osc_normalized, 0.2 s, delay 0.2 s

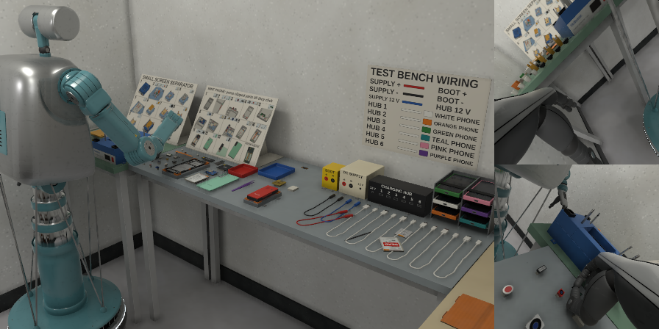R 444 -62 797, -2 8 -100, -20 98 8, 0, tips 18 38 106, 19 53 108, 6 43 68. L 80 305 720, 0 0 -100, -100 -1 0, 96, tips 15 12 123, 21 -106 124, 4 -106 125. Base. Camera -778 -1741 1543, 69 63 -36, 67 -74 -1

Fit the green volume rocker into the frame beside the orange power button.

[-0.001, 0.001, 0.055, 0.000, 0.000, 0.000, 1.00, 0.000, 0.000, 0.000, 0.000, 0.000, 0.000, 0.000, 0.000, -0.006, 0.000, 0.000, 0.000, 0.000, 0.000, 0.000, -1.00, 0.000, 0.000, 0.000, 0.000, 0.000, 0.000, 0.000, 0.000, 0.000, 0.000, 0.000, 0.000]
